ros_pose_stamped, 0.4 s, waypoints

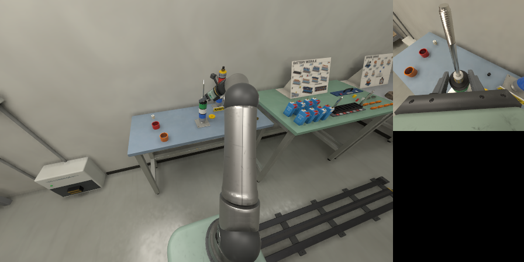R 745 -124 950, 58 49 -64, 64 -77 0, 46. Base. Camera 12 128 1395, 70 -20 -69, -27 -96 0
pose: {position: {x: 0.7451, y: -0.1244, z: 0.9495}, orientation: {x: -0.852, y: -0.310, z: -0.396, w: 0.146}}
gripper: {position: 0.0457}
base: {forward: 0.0000, left: 0.0000, turn_left: 0.000}

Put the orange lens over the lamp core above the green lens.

pose: {position: {x: 0.7108, y: -0.1411, z: 0.9553}, orientation: {x: -0.855, y: -0.303, z: -0.396, w: 0.143}}
gripper: {position: 0.0557}
